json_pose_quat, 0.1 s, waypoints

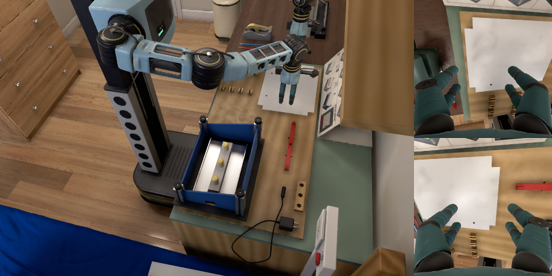R 572 8 917, 0 16 -99, -1 -99 -16, 85, tips 19 -51 131, 19 50 131, -19 50 131, -19 -50 131. L 573 244 917, 0 -17 -99, -1 -99 17, 84, tips 19 50 131, 19 -50 131, -19 -50 131, -19 50 131. Base. Camera 587 -896 1793, -23 56 -79, 96 27 -9
{"right": {"position": [0.572, 0.008, 0.917], "rotation": [0.081, -0.997, 0.003, 0.000], "gripper": 0.085, "thumb": [0.019, -0.051, 0.131], "index": [0.019, 0.050, 0.131], "middle": [-0.019, 0.050, 0.131], "ring": [-0.019, -0.050, 0.131]}, "left": {"position": [0.573, 0.244, 0.917], "rotation": [0.083, 0.997, -0.003, -0.001], "gripper": 0.084, "thumb": [0.019, 0.050, 0.131], "index": [0.019, -0.050, 0.131], "middle": [-0.019, -0.050, 0.131], "ring": [-0.019, 0.050, 0.131]}, "base": [0.000, 0.000, 0.000]}

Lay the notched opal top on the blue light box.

{"right": {"position": [0.572, 0.008, 0.881], "rotation": [0.081, -0.997, 0.003, -0.001], "middle": [-0.019, 0.051, 0.131]}, "left": {"position": [0.572, 0.243, 0.881], "gripper": 0.083, "thumb": [0.019, 0.050, 0.132], "middle": [-0.019, -0.051, 0.131]}}
